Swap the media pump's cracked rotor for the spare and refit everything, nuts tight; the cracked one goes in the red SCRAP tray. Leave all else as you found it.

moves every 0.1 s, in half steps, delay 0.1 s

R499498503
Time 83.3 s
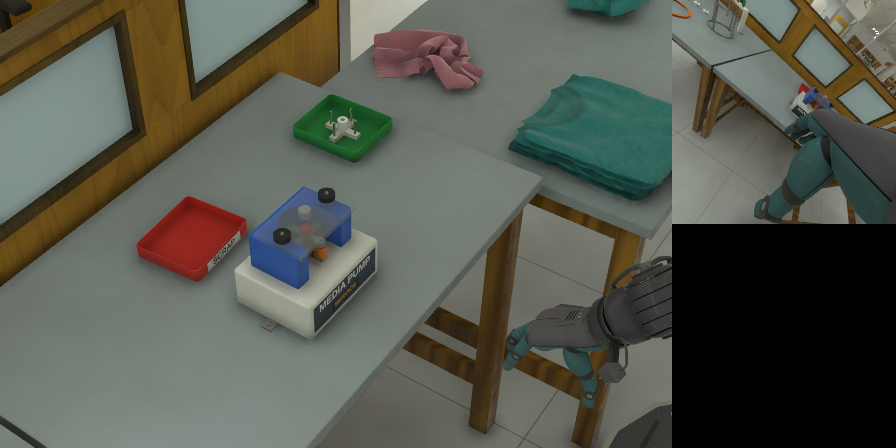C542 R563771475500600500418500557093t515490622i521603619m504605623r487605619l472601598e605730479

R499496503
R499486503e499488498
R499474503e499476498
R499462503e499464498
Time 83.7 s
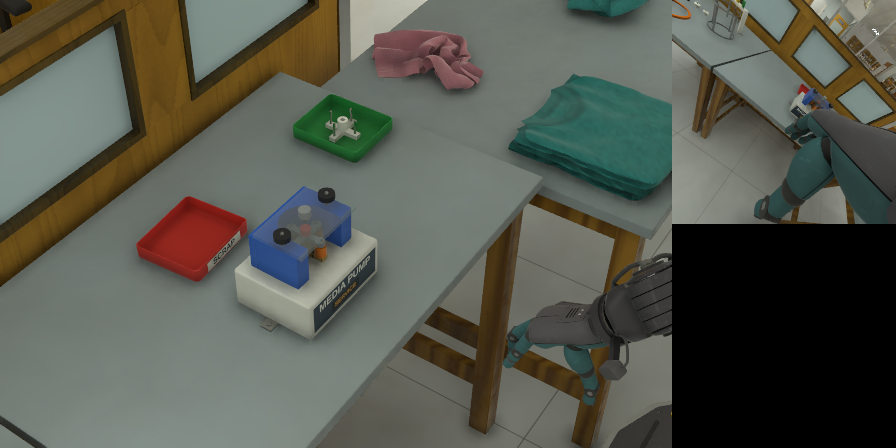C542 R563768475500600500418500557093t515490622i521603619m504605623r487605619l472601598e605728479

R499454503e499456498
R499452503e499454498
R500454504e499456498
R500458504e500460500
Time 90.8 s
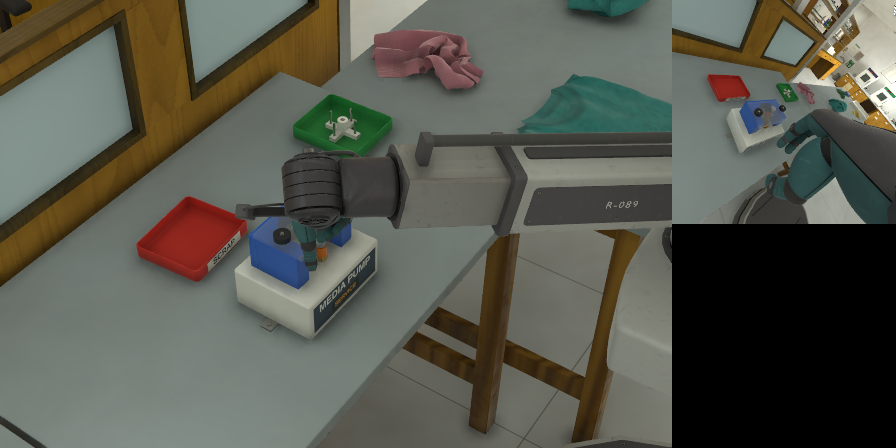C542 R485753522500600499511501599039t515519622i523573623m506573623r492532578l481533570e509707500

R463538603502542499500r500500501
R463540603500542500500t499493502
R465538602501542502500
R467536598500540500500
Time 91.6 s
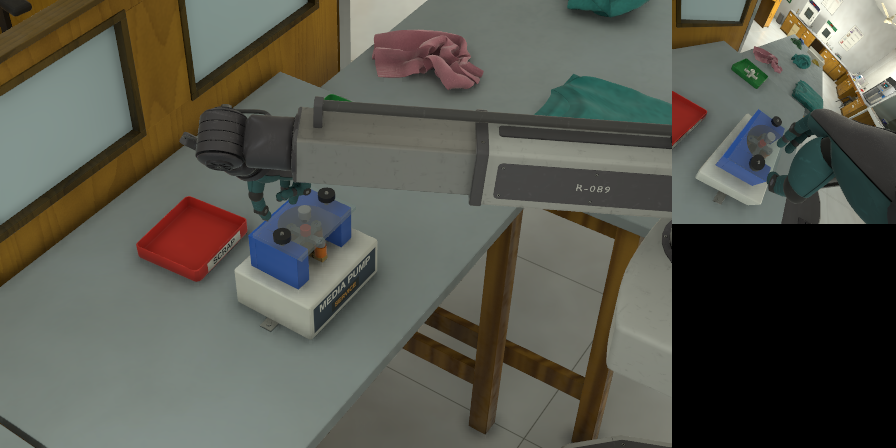C542 R470770563500600500565500576037t515522622i523574623m506574622r492531578l482532570e479721538

R496532514
R500522504
R501512502500500500500
R500508500
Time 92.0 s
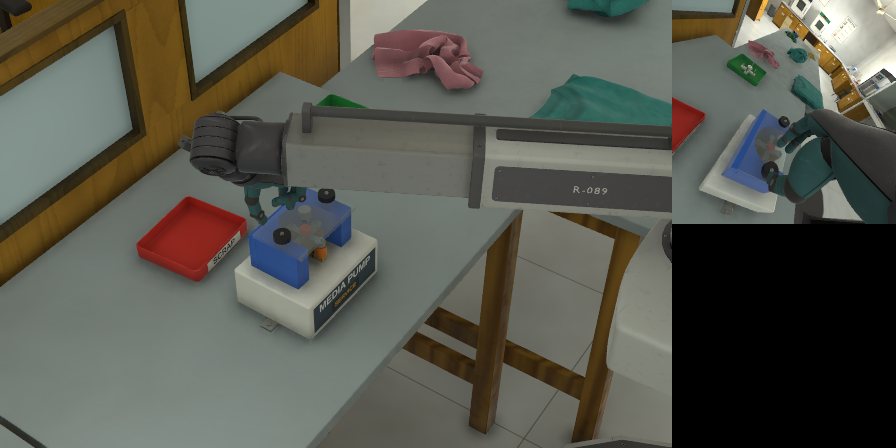C542 R469776567500600500569500573037t515522622i523574623m506574622r492531578l482532570e477727542

hold
hold
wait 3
R500500504
hold
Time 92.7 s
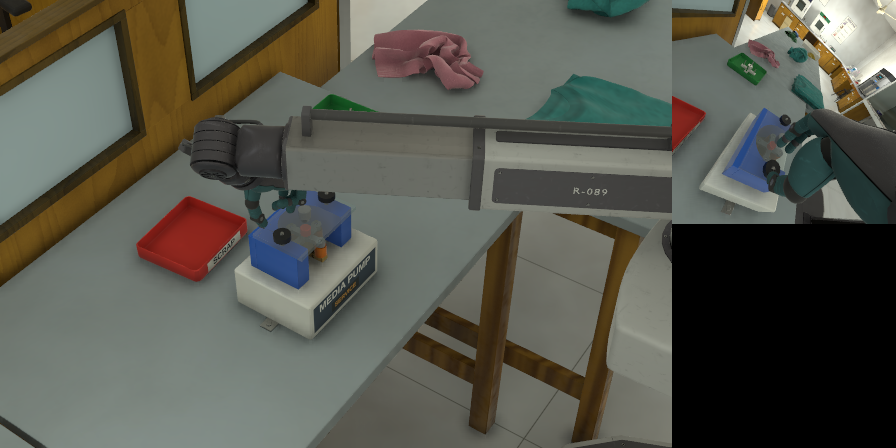C542 R469777567500600500569500573037t515522622i523574623m506574622r492531578l482532570e477728542

hold
R503506501500506500500
R506516499500514500500
R507526496500520500500
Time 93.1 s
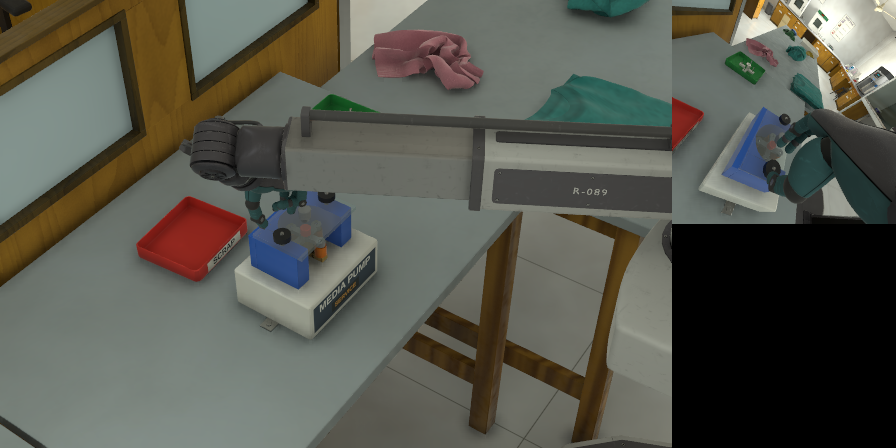C542 R469778567500600500570500571037t515522622i523574623m506574622r492531578l482532570e477728542

R507532496500520500500
R506528499500512500500
R503520501t500503500i500498500m500499500
R501512502500502500500t500506500i500494500m500496500
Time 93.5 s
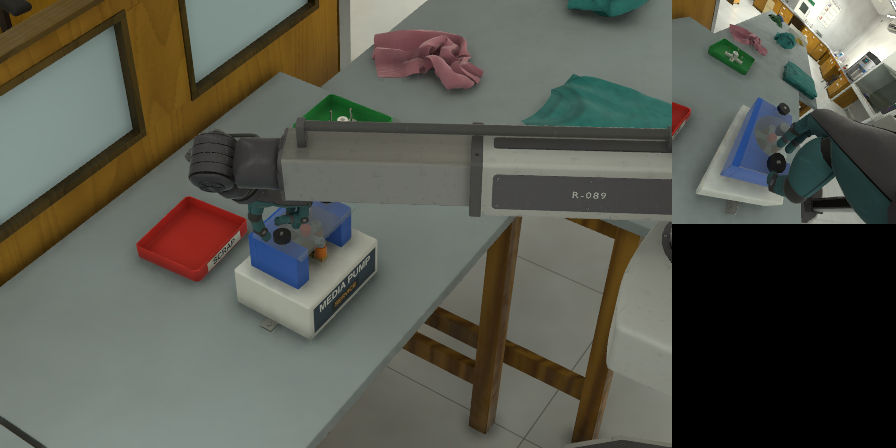C542 R470785566500600500579500562037t515522622i523574623m506574622r492531578l482532570e476734543

R499508503m500492500
Rt500505500i500494500m500491500
Rt500504500i500494500m500499500
Rt500501500i500497500m500499500
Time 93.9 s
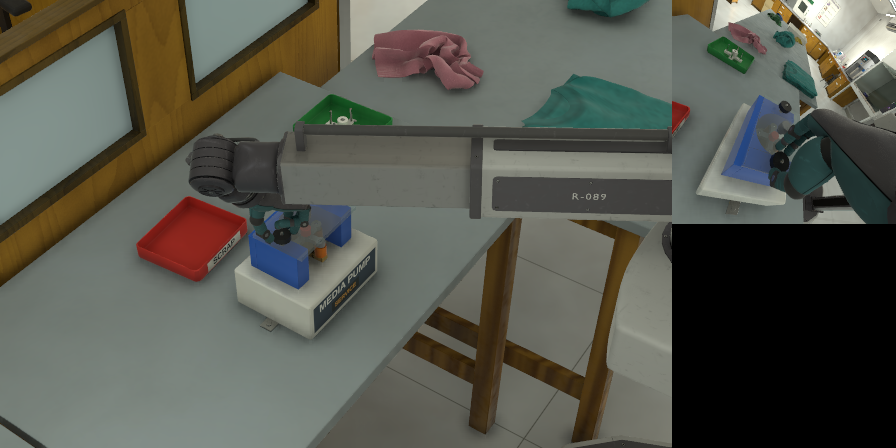C542 R470786566500600501579500561026t515527622i523567623m506568623r492531578l482532570e475736543

Rt502518494i499491498m500490497r500499497l501500499
R501500502500496500500t504532485i498484495m499482493r500499496l501499496
R501500502500476500500r500499496l502499496
R499500503498454501500i498484495m499482492r500499496l502499496
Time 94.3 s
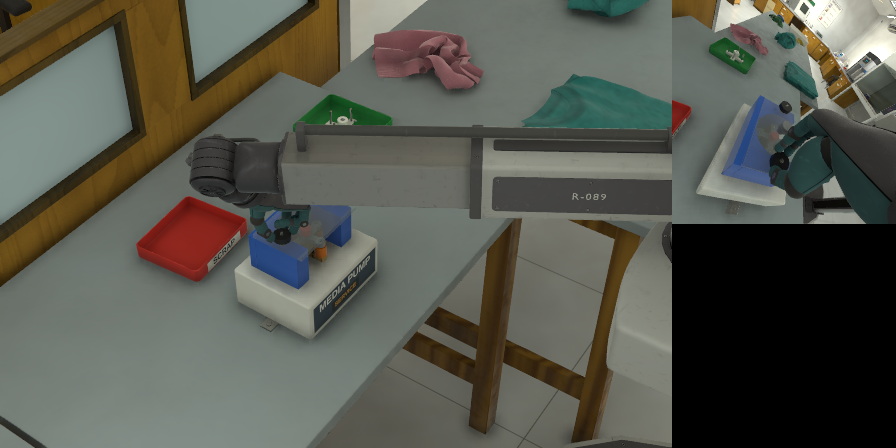C542 R470786566500600501577500564021t516530621i524564623m506568623r492531576l482532568e476736543

R501500502498444501500t503533484i497482494m500480491r500499496l502500496
R501502502500440500500t501530486r500499496l501499496
R501506502502440499500t501527487i498490497m500487495r500499496l501499496
R502506503500444500500t502528486i499489497m500486495r500499496l500500497
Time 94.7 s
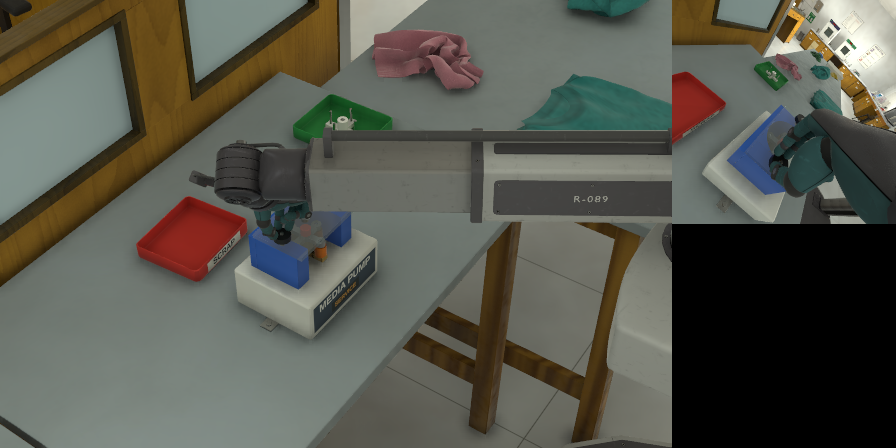C542 R470785566500600500543500590011t517534620i523557621m506563621r492530572l484531562e485735538

R502506503499454498500t502525488i499491497m500488495r500499496l500500497
R502506503500466500500t500520491i499495498m500491496r500499496
R502508503500480500500t499514495i499499499m499495498r500499496l500500498
Rt499509497i500501500m500497499r500500496l500501498
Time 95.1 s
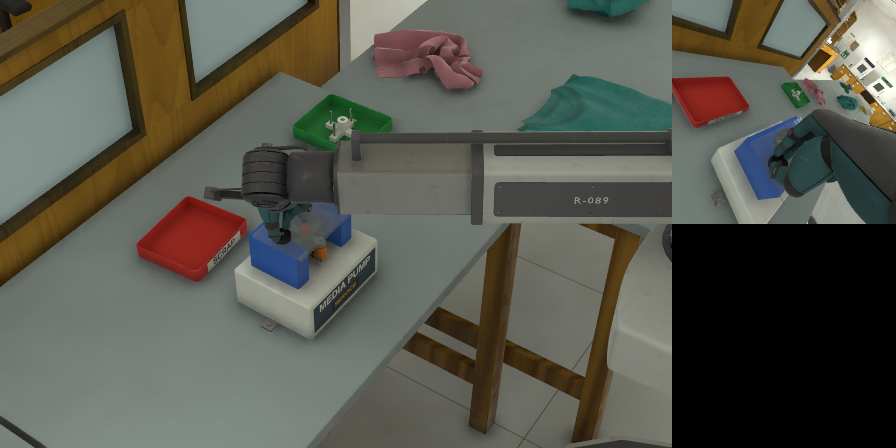C542 R470785565499600500514500599011t518534621i523557621m506562621r492528568l483530559e494735536

Rt498506498i500502501m500499500
Rt498504499i500503501
R503508505500494500500r500500498
R503508505500460500500t497503499i500503500m500500501r500501502l501500503
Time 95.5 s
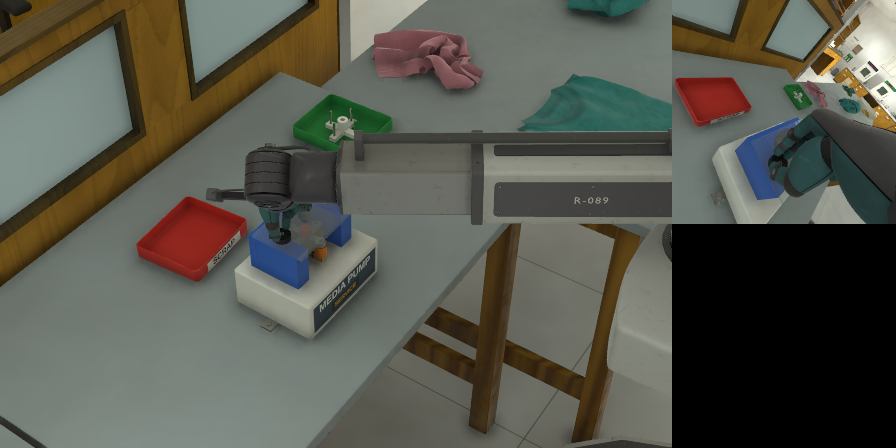C542 R470785565500600500512500599012t518533621i523558622m506562621r492528565l483531557e495735536

R505510504500424500500t497500500i501505501m500501501r499501506l500500505
R506510506500408500500t497498501i501506501m500502501r499502512l499501512
R507512505501406497500t496498501l499500507
R507514505502406499500t494498501i501504501m500504502r500502506
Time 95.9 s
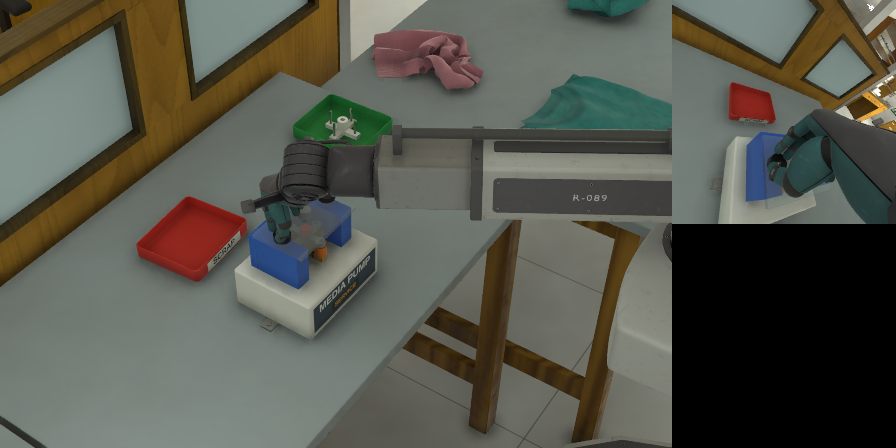C542 R470785565500600500457500590015t520532621i523562622m506562621r491530574l482531565e508734539

R506514506500404500500t495501500i500501500m500501501l500501504
R507516508500404500500t496508498i499496499m500497499r500500498l501500502
R505516509500410500500t496514495i498492498m500493497r500499496l501500498
R502516508498432501500t496517494i499491498m500492497
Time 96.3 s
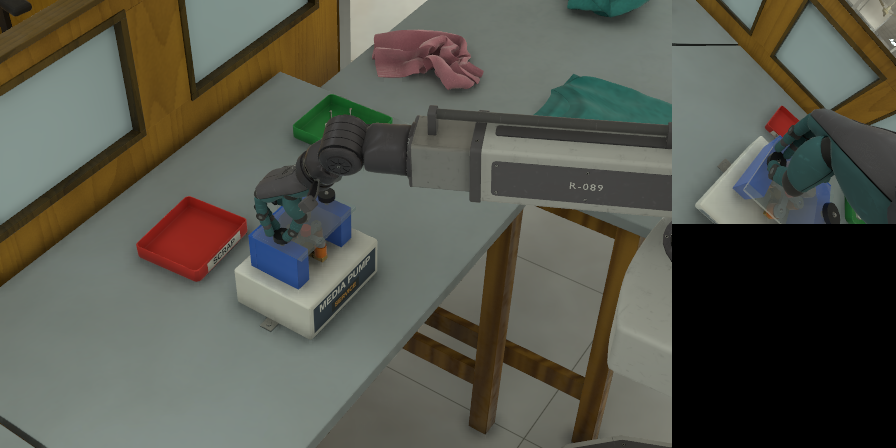C542 R471785565500600501408500540015t522534620i524564623m506563622r491531577l483532568e521734550

R502516508498456501500t496519493i499489498m499491497r500499496l501499496
R502516508500478500500m499491497r500499496l501500496
Rt496517493i498491497r500499496l501500496
Rt495513495i498494498m500493498r500499496l501500496
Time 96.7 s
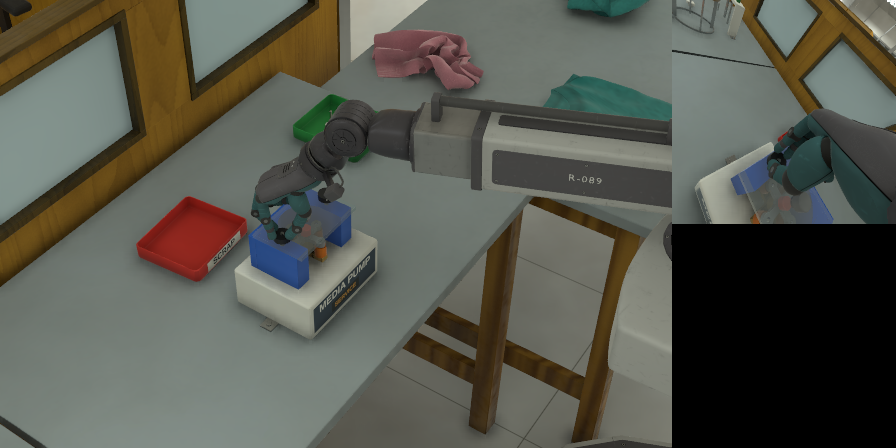C542 R471785565499600500401499512013t522535621i524562623m506563621r492530572l483531562e523735558

Rt495509497i499496499m500496499r500499496l501500496
R501516509499494498500t494506498i500498499m500497499r500499496l500500497
R502516508501456497500r500500496l500500498
R501516506501416497500m500498500r500500496
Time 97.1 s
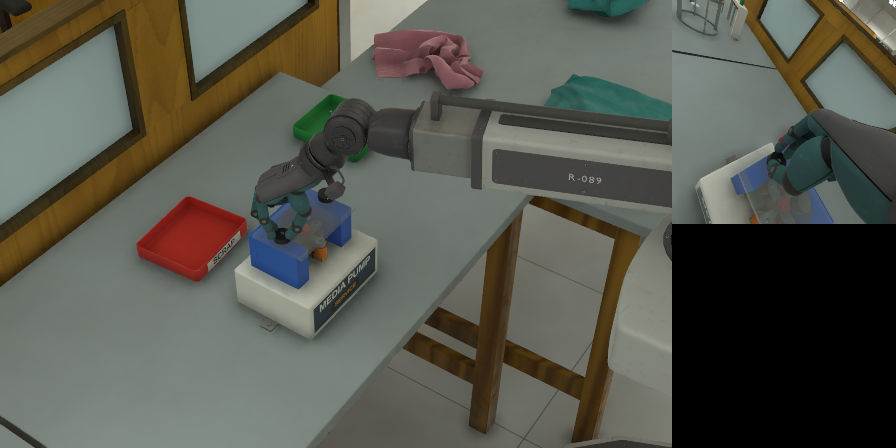C542 R471785565500600500400500506014t522534620i524564623m506563621r492528567l484531558e523735559

R500516507499398498500t495509497i499495499m500495499
R500514507498394501500t496516494i498491498m500492498l500500501
R499514505498392501500t497522490i498488497m500489496r500501498
R499514505499394498500t497521491
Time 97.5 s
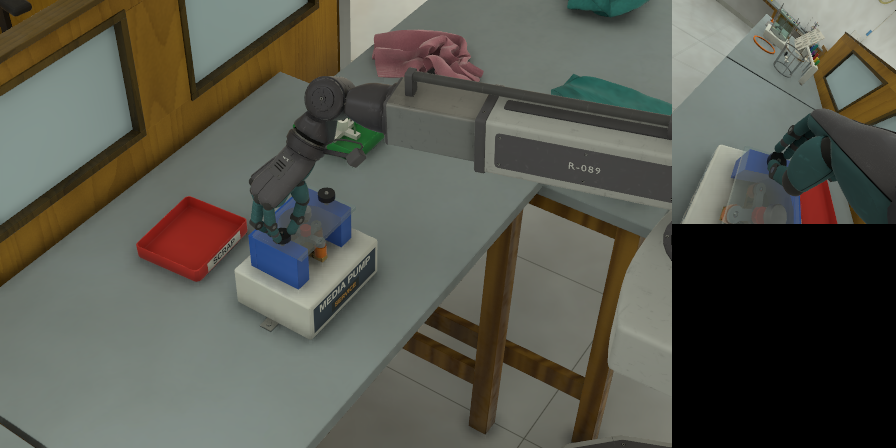C542 R471785565499600501424500435013t521535620i523563622m506563621r492528565l483531557e515735574

R499514505499394498500t497520492i499491498m499490497r500500498l501500500
R499514505499394498500t497518493i499495499m499491497
R498514504502394499500t497514495i499497499m500493498
R498514504502398499500t496511496i500499500m500494499l500500501
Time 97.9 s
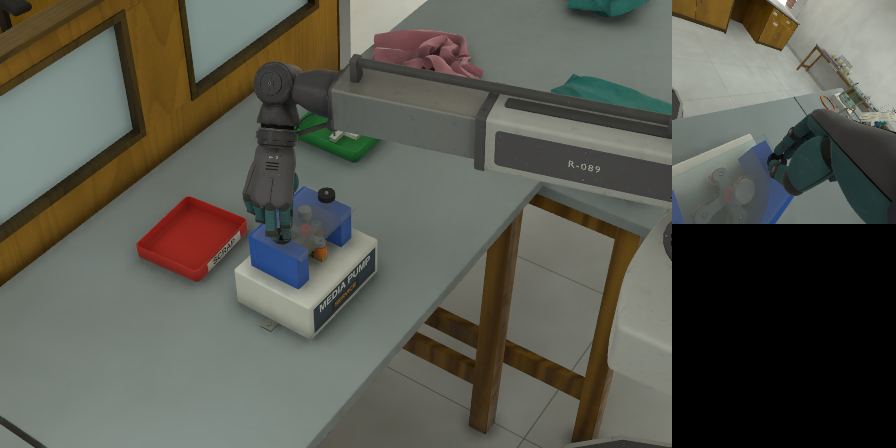C542 R472785565499600500494500400011t520535621i523559622m506563621r492529564l483531556e495735584

R498514504499424498500t496505498i500502501m500498500r499500502l500500502
R497514502499454498500t496495500i501509501m500505501r500500503l500501509
Rt495488501i501514501m500510501r499501509l499501512
R497514502502494499500t495486502i501515501m501511502
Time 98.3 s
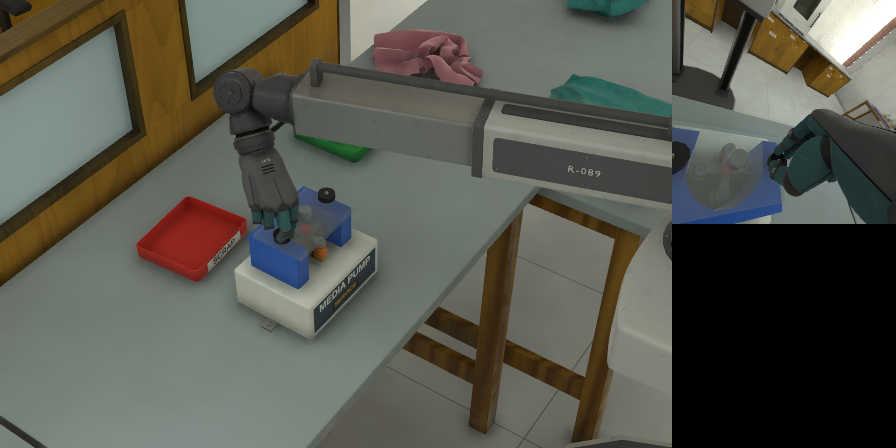C542 R471785566499600500542500409013t519534620i523560622m506563621r492529568l483531561e480735581

Rt496486502i501517500m501512502
Rt499495501i502519500m500504501r500501503l500501504
R500512500500500500500i502520500r500501503
R500506500500502500500t500502499i501509500m500499499r500501502
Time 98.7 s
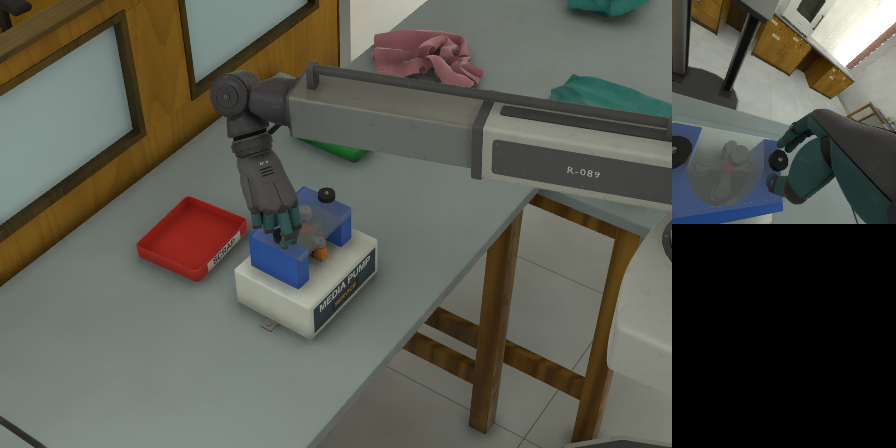C542 R471787566500600500543500410041t515520623i524576622m506575623r491530576l481532569e479736581

R501500502500540500500i500497500r500501501
R501498502501586502500i499493501m500499500
R502498503501610502500l501500501
R502498503498616501500
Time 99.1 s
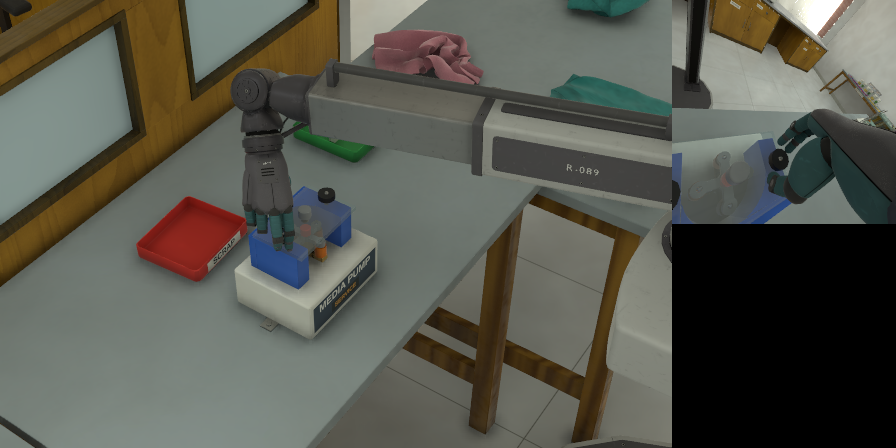C542 R471787565500600501513501401039t515522622i524577622m506574623r491531578l481532570e487736583

R501498502498616501500
R501500502501616502500i500499500
R501500502501616502500
R501498502501616502500
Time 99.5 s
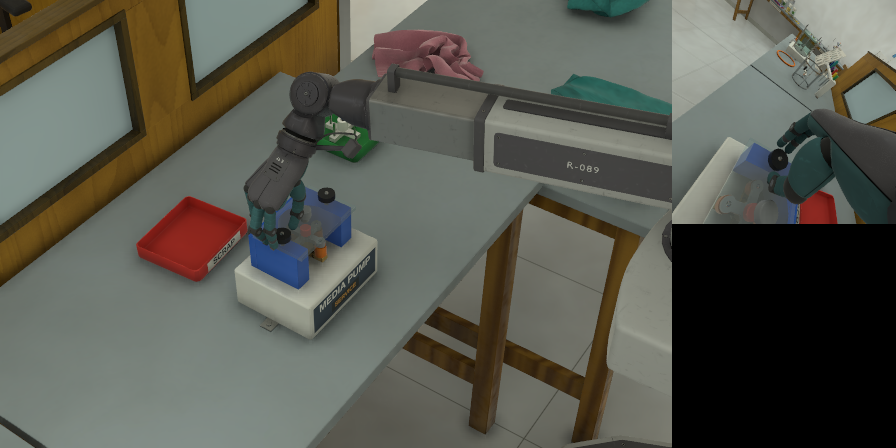C542 R471787566501600501424502435037t515522621i523574623m506574623r491531578l482532570e509736578

R501498502502614503500
R501500502502610503500
R500500500501608502500
R498500501501606502500
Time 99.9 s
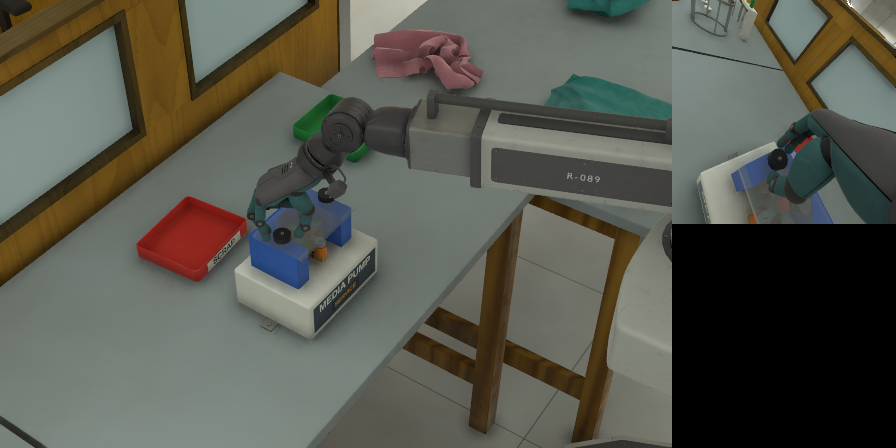C542 R471787566501600499401501514037t515522621i523573623m506574623r491531578l482532570e522735561

R498500501503608501500
R498498501503612501500
R498498504503614501500
R499500505503616498500
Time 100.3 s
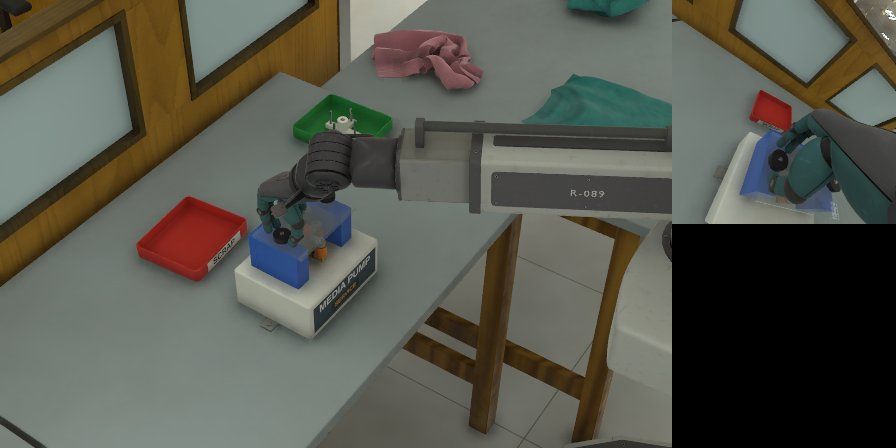C542 R471787565500600498444501583037t515522621i523573623m506574623r491531578l482532570e516735544

R498500504503616498500
R499500503502616499500
R499500503502616499500
R500500504501616497500
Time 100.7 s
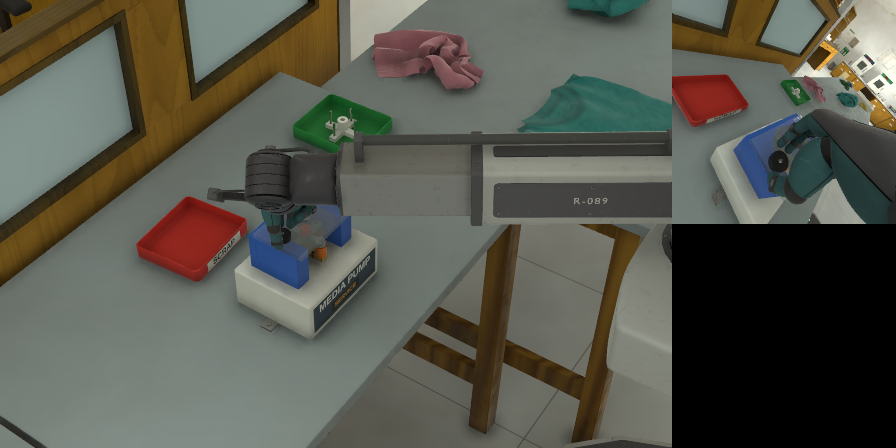C542 R471787566498600499528501596037t515522621i523573623m506574623r491531578l482532570e495736536

R500500504501596497500t500502501i500496500m500496500
R499500503501562497500t500506501i500495500m500494500
R499500503499534498500t500504500i500495500m500494500
Rt500505500i500495500m500494500
